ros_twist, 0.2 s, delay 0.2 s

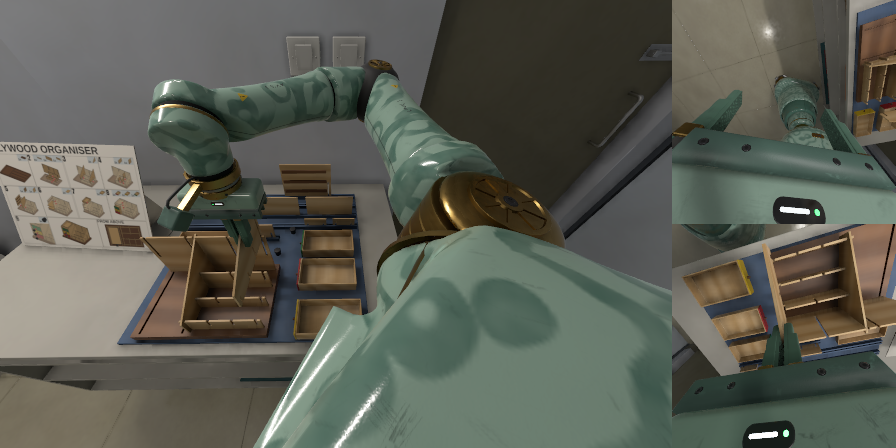R 387 -227 226, 0 0 -100, 88 48 0, 3. L 402 219 361, 0 0 -100, 0 -100 0, 110. Base. Head -62 46. Camera 109 -71 544, 33 -61 -72, -88 -48 0

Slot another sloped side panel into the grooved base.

right_twist: {linear: {x: 0.002, y: 0.002, z: -0.094}, angular: {x: 0.00, y: 0.01, z: -0.02}}
right_gripper: {position: 0.000}
left_twist: {linear: {x: 0.000, y: 0.000, z: 0.000}, angular: {x: 0.00, y: 0.00, z: 0.00}}
left_gripper: {position: 0.110}
cmd_vel: {linear: {x: 0.000, y: 0.000}, angular: {z: 0.00}}
head: {pan: 0.00, tilt: 0.00}
